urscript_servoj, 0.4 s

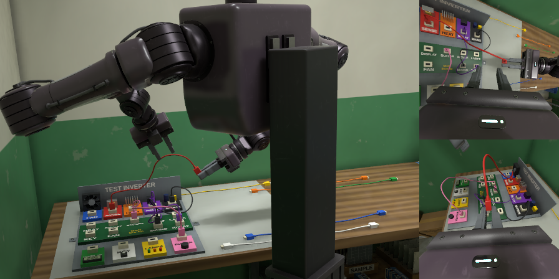R joints 41 82 -108 126 19 0 44, 347 -148 1008, 55 67 -50, 77 -64 0, 11. L joints 64 42 -78 124 -58 -19 125, 383 -32 1102, 15 -57 -81, -57 -72 40, 34. Torso joints 904. Base. Camera -612 840 1442, 66 -71 -23, -74 -67 -5
servoj([0.7207, 1.4300, -1.8778, 2.2041, 0.3385, -0.0049, 0.7650]) # right
rq_move(230) # right
servoj([1.1154, 0.7313, -1.3532, 2.1569, -1.0144, -0.3247, 2.1867]) # left
rq_move(177) # left
set_torso([0.904])
set_base([0.000, 0.000, 0.0000])

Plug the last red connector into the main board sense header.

servoj([0.7220, 1.4272, -1.8765, 2.2001, 0.3356, -0.0046, 0.7697]) # right
rq_move(255) # right
servoj([0.9779, 0.6335, -1.4265, 2.1395, -0.8699, -0.4202, 2.1455]) # left
